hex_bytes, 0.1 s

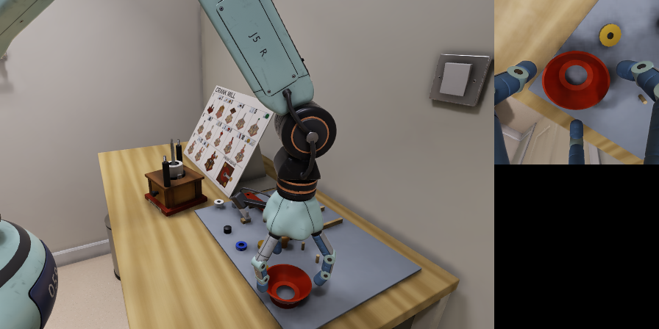R 77 359 399, -1 100 1, 76 1 65, 94, tips 0 -55 146, 48 27 147, -47 27 147. Base. Camera 428, 1 39 92, 100 -3 0

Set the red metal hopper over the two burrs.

8088028127EB7F97F8560800800800800800800800800800800800800
